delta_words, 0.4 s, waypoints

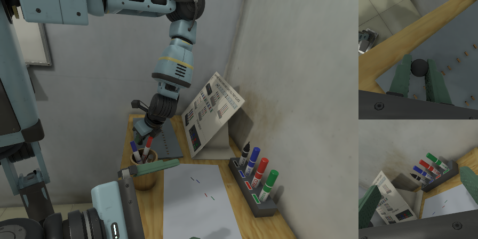R 30 259 197, 85 10 52, 34 65 -68, 110. L -107 446 612, -40 87 30, 60 0 80, 20. Base. Camera 503, 5 49 87, 99 -11 0

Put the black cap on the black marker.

R left 1 near 1 L right 56 up 66 near 11 cw 11 close 20 B500500500
